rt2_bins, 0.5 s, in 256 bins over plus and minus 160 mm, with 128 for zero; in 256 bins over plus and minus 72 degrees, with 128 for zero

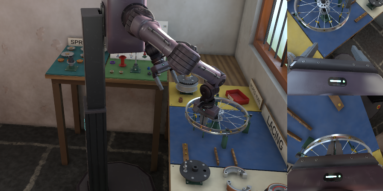R 379 -320 96, 5 14 -99, -63 78 8, 4. L 283 -49 176, 34 -56 -76, -86 -52 0, 110. Base. Camera -196 -1453 952, 21 84 -50, 98 -22 4

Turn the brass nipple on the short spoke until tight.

0 129 126 127 157 149 138 246 128 128 128 128 128 128 0 128 128 128
